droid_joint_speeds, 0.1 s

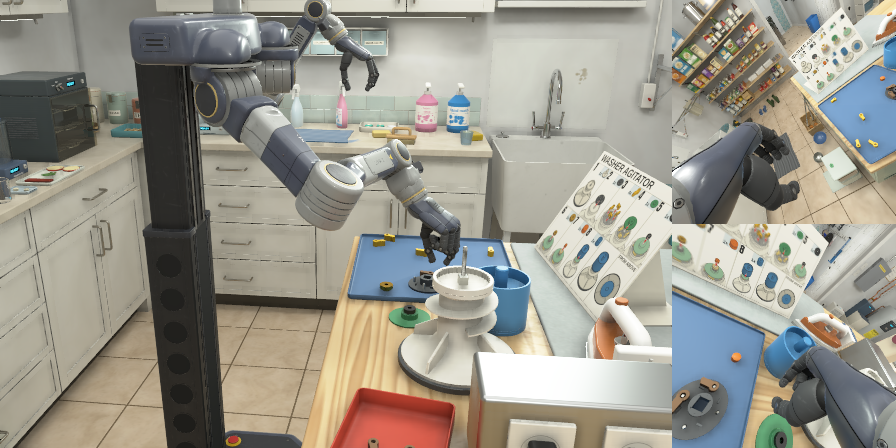R joints 35 63 -99 100 25 -86 89, 498 -115 115, 0 0 -100, 95 -32 0, 7, tips 15 31 124, 15 62 125, 7 44 74, -10 40 66, -22 39 60. L joints 104 74 -34 116 94 -110 5, 281 421 406, 0 0 -100, -100 0 0, 40, tips 15 -19 124, 21 -74 125, 4 -75 125, -12 -75 122, -27 -77 109. Torso joints 745. Base. Camera 406 -1359 635, -10 94 -34, 99 10 0

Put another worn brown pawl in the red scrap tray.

[-0.76, -0.21, 0.10, -0.66, -0.15, 0.08, 0.27, 0.93, 0.000, 0.000, 0.000, 0.000, 0.000, 0.000, 0.000, 0.000, 0.000, 0.000, 0.000, 0.000, 0.000, 0.000, 0.000, -0.01, 0.06, 0.04, -0.03, 0.04, -0.01, 0.03, 0.58, 0.000, 0.000, 0.000, 0.000, 0.000, 0.000, 0.000, 0.000, 0.000, 0.000, 0.000, 0.000, 0.000, 0.000, 0.000, -0.017, 0.000, 0.000, 0.00]
